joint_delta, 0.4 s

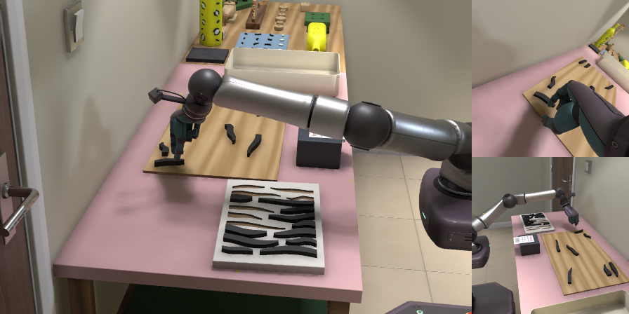R joints -38 70 -82 46 42 72 64, 753 68 63, 14 6 -99, 39 -92 0, 10, tips 15 29 124, 16 65 125, 6 43 73, -10 40 65, -21 39 59. Torso joints 467. Base. Camera 428 1575 774, 11 -90 -42, -99 -13 2

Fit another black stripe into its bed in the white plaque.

R592534508393501539588502t499499501i499501501m500500502r500500501l500500500
